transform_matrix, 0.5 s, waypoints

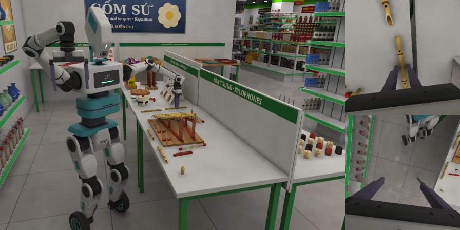R 420 -429 447, 0 0 -100, 50 87 0, 128. L 116 789 19, 0 0 -100, -84 54 0, 31. Base. Camera 1565 -1137 739, -58 75 -31, 79 62 2
right matrix: -0.867 0.498 0.001 0.420 0.498 0.867 0.004 -0.429 0.001 0.004 -1.000 0.447; gripper: 0.128
left matrix: -0.540 -0.842 0.002 0.116 -0.842 0.540 0.005 0.789 -0.005 0.001 -1.000 0.019; gripper: 0.031
base: 0.000 0.000 0.000

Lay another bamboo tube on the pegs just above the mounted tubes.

left matrix: -0.540 -0.842 0.002 0.117 -0.842 0.540 0.005 0.789 -0.005 0.001 -1.000 0.014; gripper: 0.000
